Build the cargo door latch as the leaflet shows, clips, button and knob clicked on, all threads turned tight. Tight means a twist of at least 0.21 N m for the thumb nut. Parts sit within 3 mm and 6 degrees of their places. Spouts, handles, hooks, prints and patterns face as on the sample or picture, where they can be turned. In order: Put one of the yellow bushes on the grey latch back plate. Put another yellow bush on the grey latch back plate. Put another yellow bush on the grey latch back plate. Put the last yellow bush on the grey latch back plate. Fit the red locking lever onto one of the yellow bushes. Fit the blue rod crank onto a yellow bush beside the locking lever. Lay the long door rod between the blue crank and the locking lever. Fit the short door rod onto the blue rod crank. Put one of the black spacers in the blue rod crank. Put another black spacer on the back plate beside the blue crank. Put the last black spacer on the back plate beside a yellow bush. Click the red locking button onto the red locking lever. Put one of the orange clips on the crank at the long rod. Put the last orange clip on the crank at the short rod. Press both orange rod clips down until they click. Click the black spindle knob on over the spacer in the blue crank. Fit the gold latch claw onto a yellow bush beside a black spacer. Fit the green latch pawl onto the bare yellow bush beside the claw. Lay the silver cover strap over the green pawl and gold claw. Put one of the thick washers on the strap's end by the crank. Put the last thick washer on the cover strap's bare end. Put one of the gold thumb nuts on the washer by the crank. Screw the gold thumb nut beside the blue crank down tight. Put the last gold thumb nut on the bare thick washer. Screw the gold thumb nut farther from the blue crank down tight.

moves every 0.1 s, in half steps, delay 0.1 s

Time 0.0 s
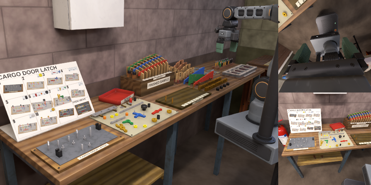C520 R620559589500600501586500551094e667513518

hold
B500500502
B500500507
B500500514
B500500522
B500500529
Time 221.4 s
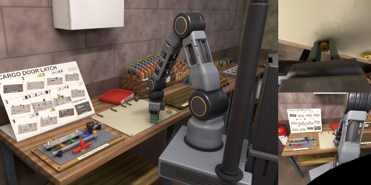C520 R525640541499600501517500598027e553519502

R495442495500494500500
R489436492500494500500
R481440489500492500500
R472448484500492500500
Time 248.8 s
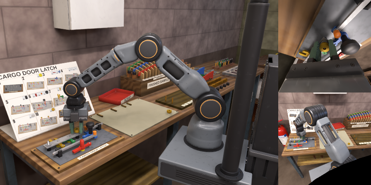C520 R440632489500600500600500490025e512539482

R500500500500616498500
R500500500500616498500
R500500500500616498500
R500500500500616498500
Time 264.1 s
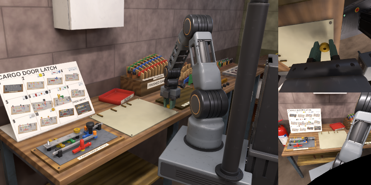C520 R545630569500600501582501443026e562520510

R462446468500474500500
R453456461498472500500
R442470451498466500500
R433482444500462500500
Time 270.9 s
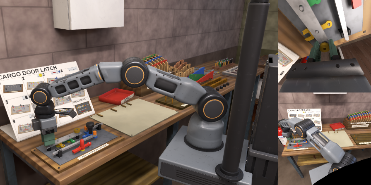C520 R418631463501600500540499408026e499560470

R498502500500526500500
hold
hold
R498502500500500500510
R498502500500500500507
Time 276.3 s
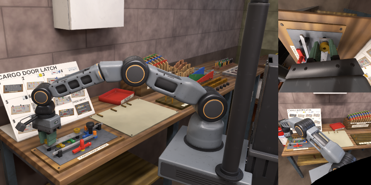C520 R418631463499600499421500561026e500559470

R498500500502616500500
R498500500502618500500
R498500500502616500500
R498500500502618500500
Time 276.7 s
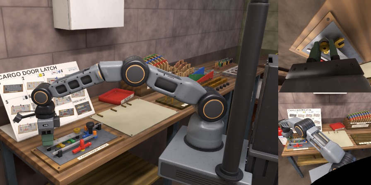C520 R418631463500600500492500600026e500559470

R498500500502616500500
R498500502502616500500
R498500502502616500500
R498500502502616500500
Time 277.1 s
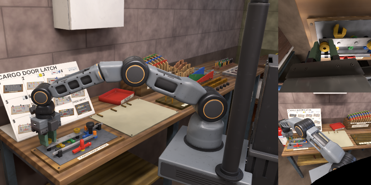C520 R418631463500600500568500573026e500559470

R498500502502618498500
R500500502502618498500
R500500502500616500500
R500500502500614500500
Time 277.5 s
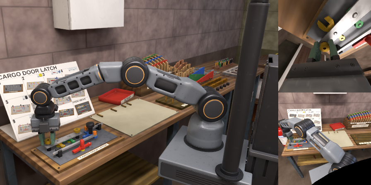C520 R418631463500600501600500497026e499559470

R500500500502616500500
R500500500502616498500
R500500500500616498500
R500500500500610500500
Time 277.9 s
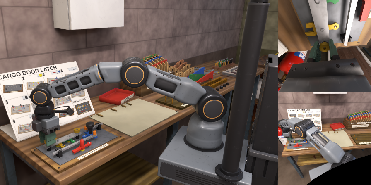C520 R418631463501600500566499425026e499560470

R500500502500570500500
R500500502500526500500
hold
hold
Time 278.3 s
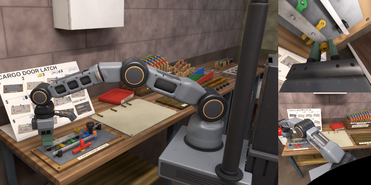C520 R418631463501600499529499404026e499560470

R500500500500500500510
R500500500500500500507
hold
hold
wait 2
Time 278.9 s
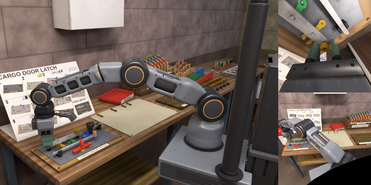C520 R418631463501600499529499404033e499560470

R500500500500492500500
R500500500500454500500
R500500500500412500500
R500500500500388500500
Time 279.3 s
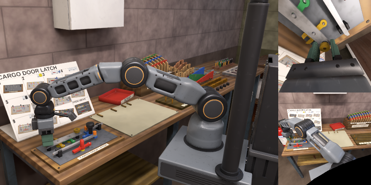C520 R418631463501600500549499413033e499560470

R500500500498384500500
R500500500498384500500
R500500502498382500500
R500498500500382502500
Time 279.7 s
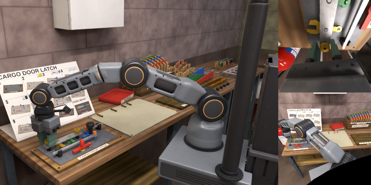C520 R418631463501600500597499478033e499560470

R500498500500384502500
R500500500500384500500
R500502500500384500500
R500500500498386500500
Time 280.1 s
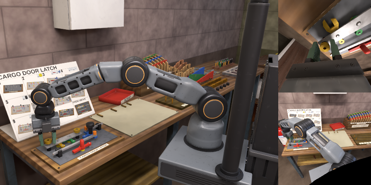C520 R418631463500600501582500557033e499559470

R502498500498384500500
R500500502500384500500
R500500500500384500500
R500500500500382500500
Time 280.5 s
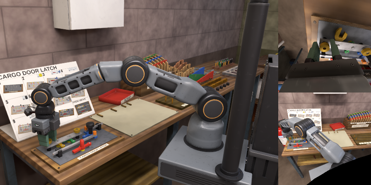C520 R418631463499600500513500599033e500559470

R500500500500384500500
R500500500500384500500
R500500500498382500500
R500500500498384500500
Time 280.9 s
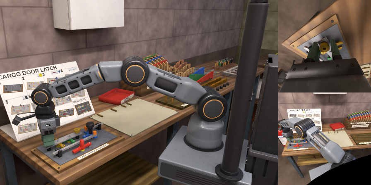C520 R418631463499600500435499576033e500559470

R500500500500384500500
R500500500500384500500
R500500500500384500500
R500500500500382500500
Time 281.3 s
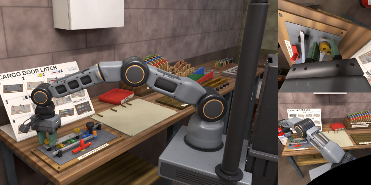C520 R418631463500600499400500503033e499559470

R500500500500384500500
R500500500498384500500
R502500500498390500500
R502500502498428500500
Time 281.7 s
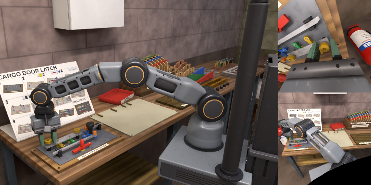C520 R418631463501600499431500428033e499560470

hold
R500500500500496500500
R500500500500500500467
hold
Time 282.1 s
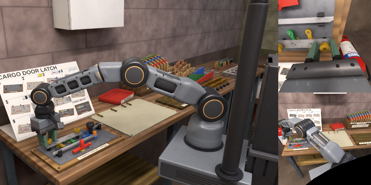C520 R418631463501600499448500415033e499560470

hold
hold
hold
hold
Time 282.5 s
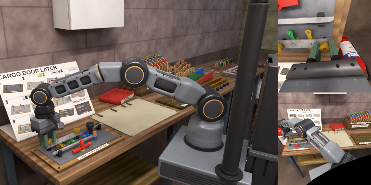C520 R418631463501600499448499415026e499560470

R500498500500508500500
R500500500502546500500
R500500500502588500500
R500500500502612500500
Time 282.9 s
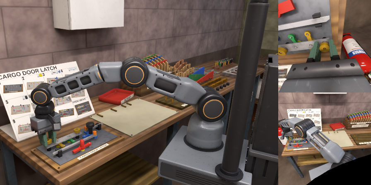C520 R418631463500600499424500435026e499560470

R500500500502616500500
R500500500502616500500
R500500500500616500500
R498500500500616500500
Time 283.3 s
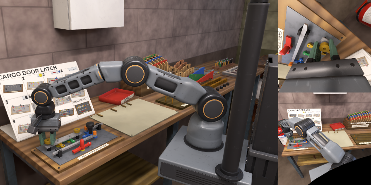C520 R418631463499600499401499513026e500559470

R498500500500616500500
R498500500500618500500
R498500500500618498500
R498500500502618498500
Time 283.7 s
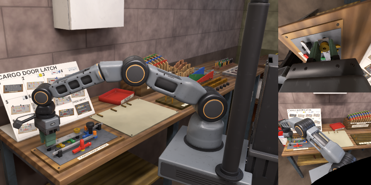C520 R418631463499600500443500582026e500559470

R498500500502616500500
R498500500502616500500
R498500500502618500500
R498500500502618500500
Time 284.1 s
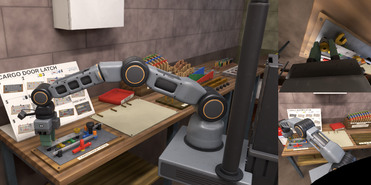C520 R418631463500600500523500597026e499559470

R498500502502616500500
R498500502502616500500
R498500502502616500500
R500500502502616500500
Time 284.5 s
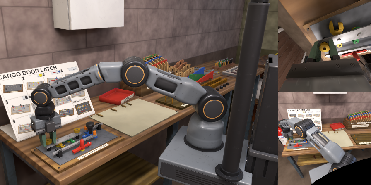C520 R418631463500600500588500548026e499559470

R500500502502616498500
R500500502502618498500
R500500500502616498500
R500500500500618500500
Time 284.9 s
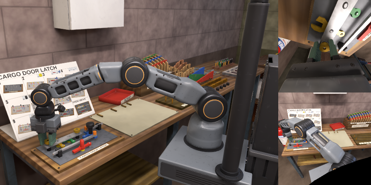C520 R418631463501600501594500467026e499560470

R500500500500616500500
R500500500500616500500
R500500502500610500500
R500500502500570500500
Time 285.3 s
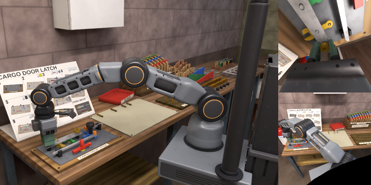C520 R418631463501600500541499409026e499560470

R500500500500528500500
hold
hold
R500500500500500500510
R500500500500500500507
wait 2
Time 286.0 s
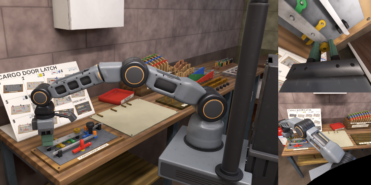C520 R418631463501600499529499404026e499560470

hold
hold
R500498502500492500500
R500498502500454500500
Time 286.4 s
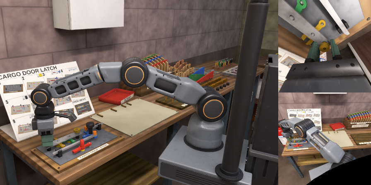C520 R418631463501600499529499404033e499560470

R500500500500412500500
R500500500500388500500
R500500500500384500500
R500500500500384500500
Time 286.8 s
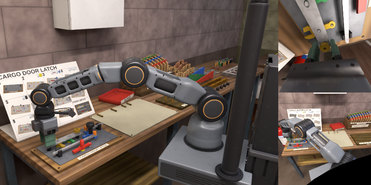C520 R418631463501600500580500440033e499560470

R500500500498384500500
R500500500498384500500
R502500500500384500500
R500500500500384500500
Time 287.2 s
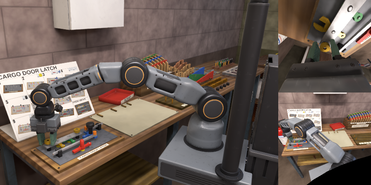C520 R418631463500600500598500519033e499560470

R500500500500382500500
R500500502498384500500
R500498500498384500500
R500498500500384500500
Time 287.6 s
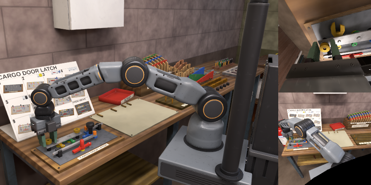C520 R418631463500600500551500586033e499559470

R500500500500384500500
R500500500500382500500
R500500500498384500500
R500500500498384500500
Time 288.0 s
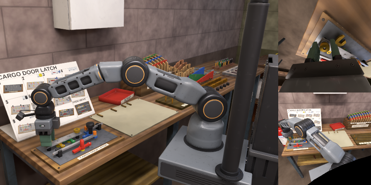C520 R418631463499600500471499596033e500559470

R500500500500382500500
R500500500500384500500
R500500500500386500500
R500500500498384500500
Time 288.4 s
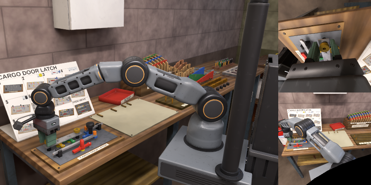C520 R418631463500600500410500543033e499559470

R500500500498384500500
R500500500498382500500
R502500500500384502500
R502500500500384502500
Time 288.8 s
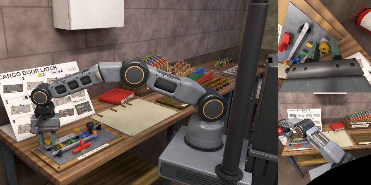C520 R418631463500600499408500461033e499559470

R500500500500392500500
R500500500500430500500
hold
hold
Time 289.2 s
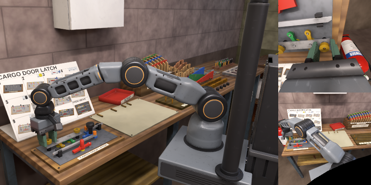C520 R418631463500600499448500415033e499559470

R500500502500500500467
hold
hold
hold
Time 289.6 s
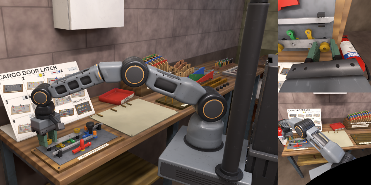C520 R418631463500600499448500415029e499559470

R500500500
hold
R500500500500508500500
R500500500500548500500
